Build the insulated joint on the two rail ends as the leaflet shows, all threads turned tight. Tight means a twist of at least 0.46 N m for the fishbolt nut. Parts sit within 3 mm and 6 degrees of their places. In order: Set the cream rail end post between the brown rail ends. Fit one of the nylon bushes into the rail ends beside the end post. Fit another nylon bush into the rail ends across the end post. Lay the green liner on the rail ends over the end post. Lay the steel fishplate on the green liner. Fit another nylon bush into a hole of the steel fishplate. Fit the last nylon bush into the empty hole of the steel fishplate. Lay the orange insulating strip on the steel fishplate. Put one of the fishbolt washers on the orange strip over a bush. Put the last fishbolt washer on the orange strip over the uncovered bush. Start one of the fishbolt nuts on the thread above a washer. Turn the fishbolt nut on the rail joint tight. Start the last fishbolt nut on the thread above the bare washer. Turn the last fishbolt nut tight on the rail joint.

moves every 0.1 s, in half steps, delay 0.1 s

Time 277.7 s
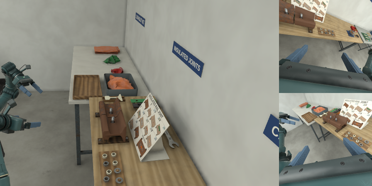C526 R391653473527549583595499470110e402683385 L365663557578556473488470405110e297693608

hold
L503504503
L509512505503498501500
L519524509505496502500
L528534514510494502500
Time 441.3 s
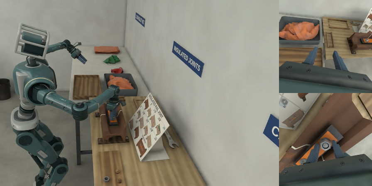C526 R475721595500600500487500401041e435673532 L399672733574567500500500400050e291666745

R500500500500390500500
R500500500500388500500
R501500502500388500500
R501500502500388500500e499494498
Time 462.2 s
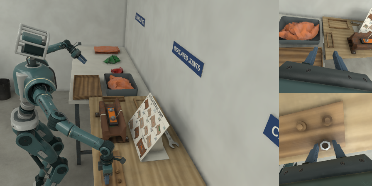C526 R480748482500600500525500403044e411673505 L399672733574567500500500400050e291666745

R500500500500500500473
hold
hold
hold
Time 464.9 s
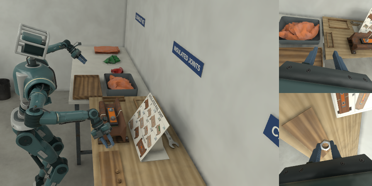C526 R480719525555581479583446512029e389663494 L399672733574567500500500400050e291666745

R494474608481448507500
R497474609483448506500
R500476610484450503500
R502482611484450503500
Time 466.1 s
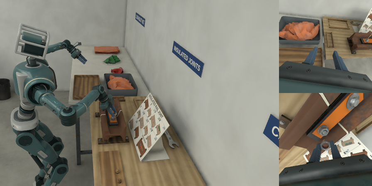C526 R478710596545588512515479597029e428672521 L399672733574567500500500400050e291666745

R476502573480452523500
R477504565480454523500
R478504558480454524500
R482504552481454526500
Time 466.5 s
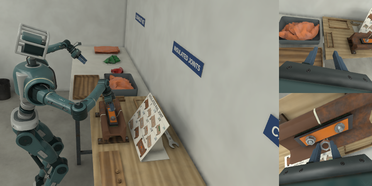C526 R473711611525596511481493598029e437671537 L399672733574567500500500400050e291666745

R487504548483454525500
R490508544484458523500
R491512537487464519500
R496516524491474513500
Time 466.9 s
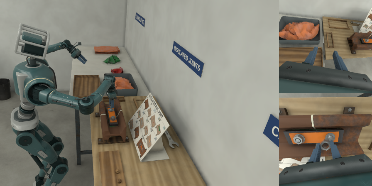C526 R470712622504600503451499587029e442671552 L399672733574567500500500400050e291666745

R499520512494486507500
R498516505499494503500
R498508501500498500500
hold
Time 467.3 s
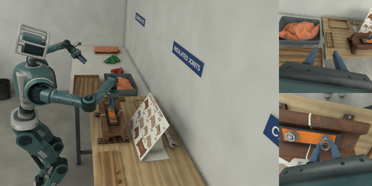C526 R469716624498600500442499582029e443672555 L399672733574567500500500400050e291666745

hold
hold
R500502500
R500504500
R500508500
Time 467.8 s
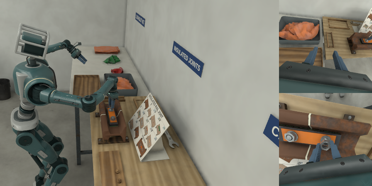C526 R469716624499600500443499582029e443672555 L399672733574567500500500400050e291666745

R500510500
R498510501
R500510500
R500508500
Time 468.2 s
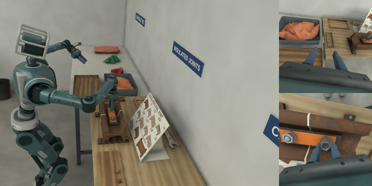C526 R469718624499600500443499582029e442673555 L399672733574567500500500400050e291666745

R502504499500508500500
R502506499500546500500
R502506499500586500500
R502506499500604500500
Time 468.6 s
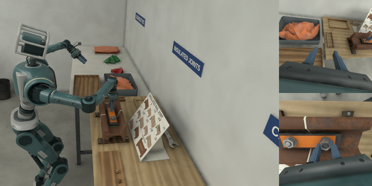C526 R469718624499600500471500596029e442673555 L399672733575567500500500400050e291666745

R502506499498610501500
R502506499498612501500e500500500
R502506499500612500500
R502506499500610500500
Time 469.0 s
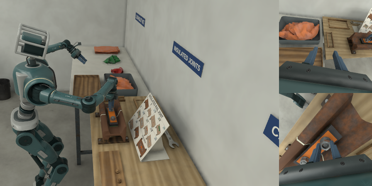C526 R469718624499600500550500586029e442674554 L399672733575567500500500400050e291666745

R502506499498610501500
R502506499498612501500
R502506499500612500500
R502504499500610500500
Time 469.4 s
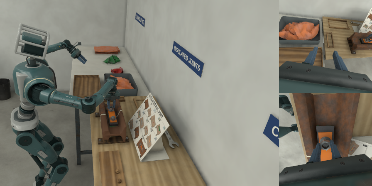C526 R469719624500600500597500522029e442675554 L399672733575567500500500400050e291666745

R502504499501610502500
R502504499501612502500
R502504499501612502500
R502504499501610502500
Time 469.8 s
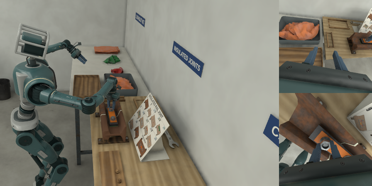C526 R469719624500600500583500444029e442676555 L399672733575567500500500400050e291666745

R502504499501610502500
R502504499501612502500
R502504499501610502500e500500500
R502504499501610502500
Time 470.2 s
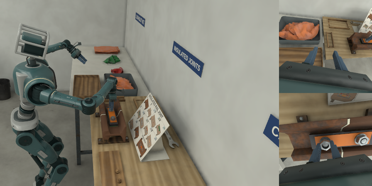C526 R469719624500600499517499401029e442676555 L399672733575567500500500400050e291666745

R502504499501612502500
R502504499500612500500
R502504499500610500500
R502504499502610499500
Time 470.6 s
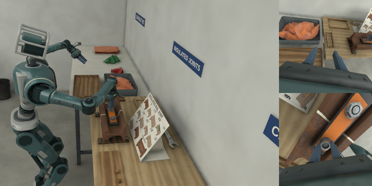C526 R469719624500600499440499420029e442677556 L399672733575567500500500400050e291666745

R502504499502608499500
R502504499500594500500
R502504499500572500500
R502504499502540499500
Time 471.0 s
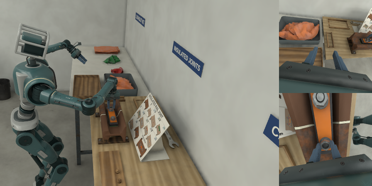C526 R469719624499600499403499475029e442679556 L399672733575567500500500400050e291666745

R502504499500516500500
hold
hold
R502504499500500500512
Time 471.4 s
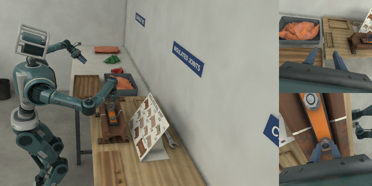C526 R469719624499600499402499482029e442679556 L399672733575567500500500400050e291666745

hold
hold
hold
R498498501502492499500
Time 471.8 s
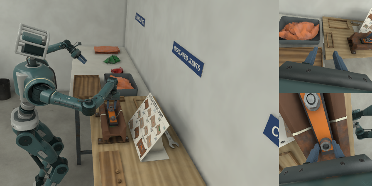C526 R469719624499600499402499482041e442679556 L399672733574567500500500400050e291666745

R500500500502454499500
R500500500500412500500
R500500500500394500500
R501500502500390500500
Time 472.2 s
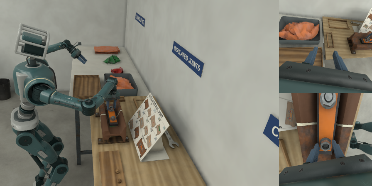C526 R469719624499600500425499434041e442678555 L399672733574567500500500400050e291666745

R500500500500388500500
R500498500500388500500
R500500500500390500500
R500500500500390500500
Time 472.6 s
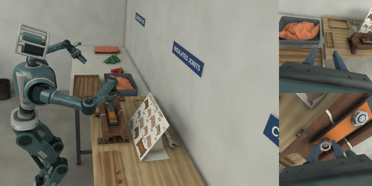C526 R469719624499600500498500400041e442677555 L399672733575567500500500400050e291666745

R500500500500388500500
R500498500502388499500
R500500500502390499500
R500500500500390500500
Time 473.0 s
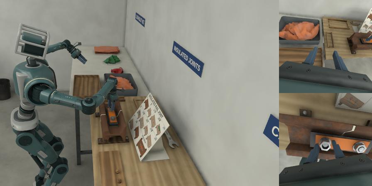C526 R469719624500600500573500431041e442676555 L399672733574567500500500400050e291666745

R500500500500390500500
R500500500500388500500
R500500500500388500500
R500500500500390500500
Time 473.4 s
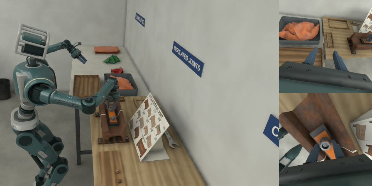C526 R469719624499600500600501507041e442675555 L399672733574567500500500400050e291666745

R500500500500390500500
R500500500500388500500
R500500500500390500500
R500500500500390500500
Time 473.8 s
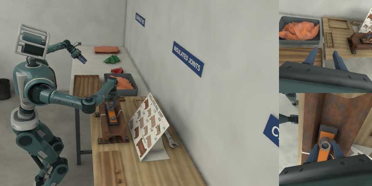C526 R469719624499600500562501578041e442674555 L399672733574567500500500400050e291666745

R500500500500388500500
R500500500500388500500
R500500500500388500500
R500500500500392500500
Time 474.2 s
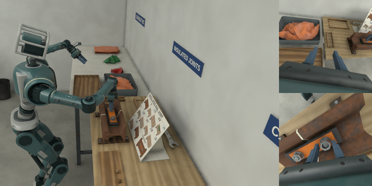C526 R469719624499600499484500599041e442674555 L399672733574567500500500400050e291666745

R500500500500408500500
R500500500500430500500
R500498500500460500500
hold
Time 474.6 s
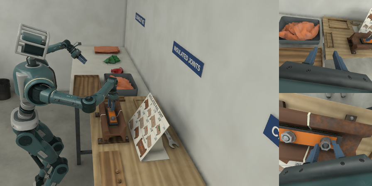C526 R469719624499600499436500577041e442673555 L399672733574567500500500400050e291666745

R500500500
hold
R500500500500500500476
R500500500
hold
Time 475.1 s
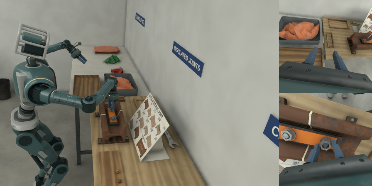C526 R469719624499600499436500576031e442673555 L399672733574567500500500400050e291666745

hold
hold
hold
R500500500500508500490
R500500500500546500500
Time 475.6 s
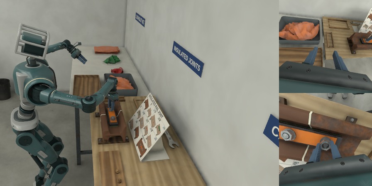C526 R469719624499600499436500577029e442673555 L399672733574567500500500400050e291666745

R500500500500588500500
R500500500500606500500
R500500500500610500500e500500500
R500500500500612500500
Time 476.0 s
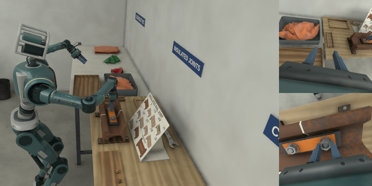C526 R469719624499600499494500600029e442674555 L399672733574567500500500400050e291666745

R500500500500612500500
R500500500500610500500
R500500500500610500500
R500502500500612500500
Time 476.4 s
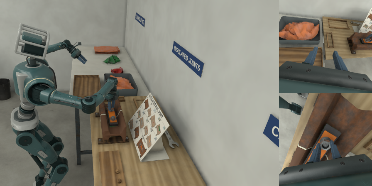C526 R469719624499600500570501572029e442675555 L399672733574567500500500400050e291666745

R500502500500612500500
R500502500500612500500
R501502502500612500500e501498502
R501502502500610500500
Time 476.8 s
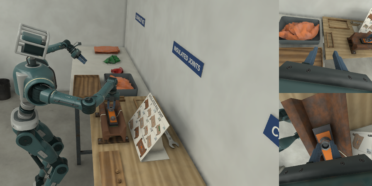C526 R469719624499600500600501496029e442675555 L399672733574567500500500400050e291666745

R503502501500610500500
R502502499500612500500
R502502499500612500500
R503502501500612500500
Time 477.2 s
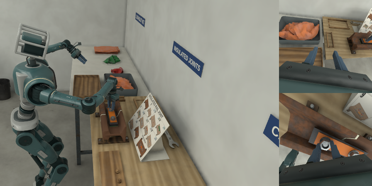C526 R469719624500600500565500424029e442676555 L399672733575567500500500400050e291666745

R503502501500612500500
R502502499500612500500
R502502499500610500500
R502502499500612500500
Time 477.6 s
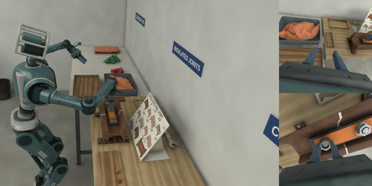C526 R469719624500600500487500401029e442677555 L399672733575567500500500400050e291666745

R502502499500612500500
R502502499500612500500
R502502499500608500500
R502502499500592500500
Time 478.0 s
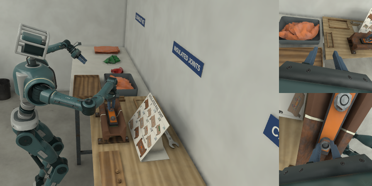C526 R469719624500600499418499442029e442679556 L399672733575567500500500400050e291666745

R502502499500572500500
R502502499500542500500
hold
hold
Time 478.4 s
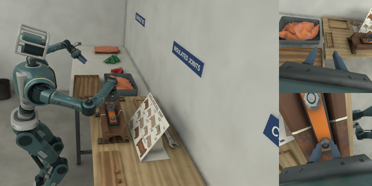C526 R469720624499600499402499483029e442679556 L399672733575567500500500400050e291666745

hold
R502502499500500500512
hold
hold
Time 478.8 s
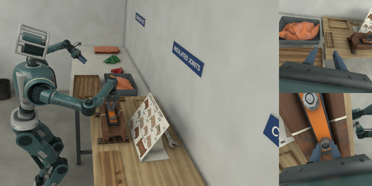C526 R469720624499600499401499483038e442680556 L399672733574567500500500400050e291666745

hold
R498498501500474500500
R500500500500430500500
R500500500500400500500
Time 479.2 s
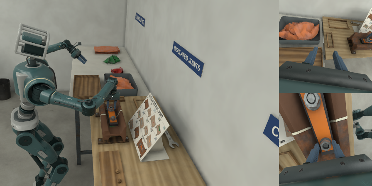C526 R469720624499600499405499469041e442679556 L399672733574567500500500400050e291666745

R500500500500390500500
R500498500500388500500
R500500500500388500500
R500500500500390500500
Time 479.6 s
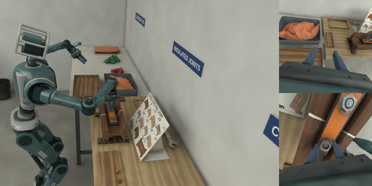C526 R469720624500600499458499409041e442678555 L399672733574567500500500400050e291666745

R500500500500390500500
R500500500500388500500
R500500500502388499500
R500500500502390499500
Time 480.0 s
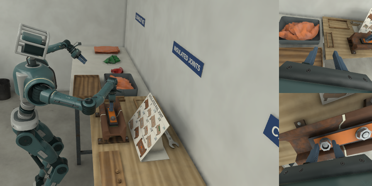C526 R469720624500600500538500408041e442677555 L399672733574567500500500400050e291666745

R500500500500390500500
R500500500500388500500
R500500500500388500500
R500500500500388500500
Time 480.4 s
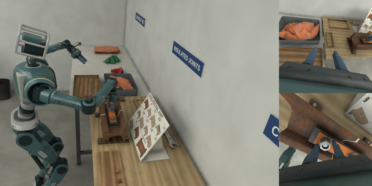C526 R469720624500600500594501466041e442676555 L399672733574567500500500400050e291666745

R500500500500390500500
R500500500500390500500
R500500500500388500500
R500500500500388500500
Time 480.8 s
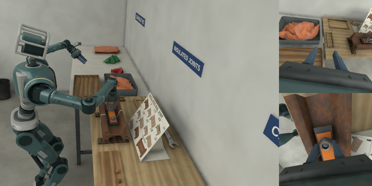C526 R469720624499600500589501546041e442675555 L399672733574567500500500400050e291666745

R500500500500390500500
R500500500500388500500
R500500500500388500500
R500500500500388500500
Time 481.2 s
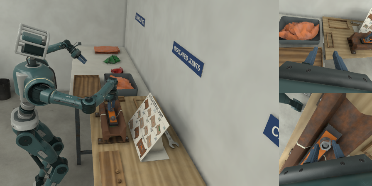C526 R469720624499600500525501597041e442674555 L399672733574567500500500400050e291666745

R500500500500390500500
R500500500500400500500
R500500500500416500500
R500500500500444500500
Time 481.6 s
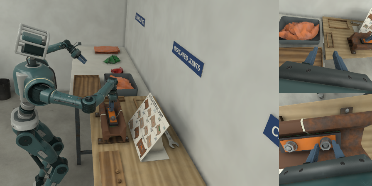C526 R469720624499600499451500587041e442674555 L399672733574567500500500400050e291666745

R500500500500474500500
hold
hold
R500500500500502500476
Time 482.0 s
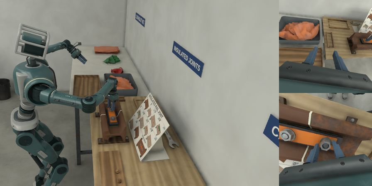C526 R469720624499600499435500576041e442674555 L399672733574567500500500400050e291666745

hold
hold
hold
hold
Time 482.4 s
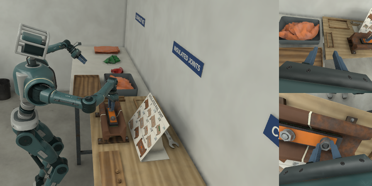C526 R469720624499600499436500577029e442674555 L399672733574567500500500400050e291666745

hold
R500500500500508500490
R500500500500546500500
R500500500500588500500e500498500
R500500500500606500500
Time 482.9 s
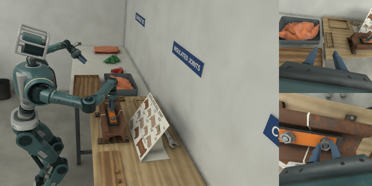C526 R469720624499600499456500590029e442674555 L399672733575567500500500400050e291666745

R500500500500610500500
R500500500500612500500
R500500500500610500500
R500500500500610500500
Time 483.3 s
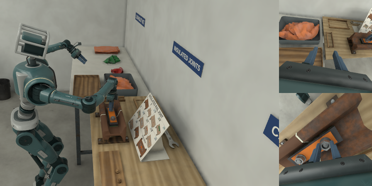C526 R469720624499600500535501593029e442674555 L399672733574567500500500400050e291666745

R500500500500612500500
R500500500500612500500
R500500500500612500500
R500500500500612500500e501500502
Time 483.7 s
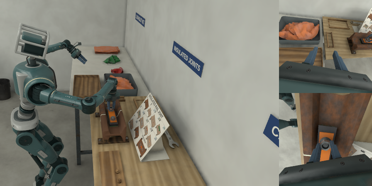C526 R469720624499600500593501537029e442675555 L399672733574567500500500400050e291666745

R500500500500612500500
R502500499500610500500
R502500499500610500500
R502500499500612500500
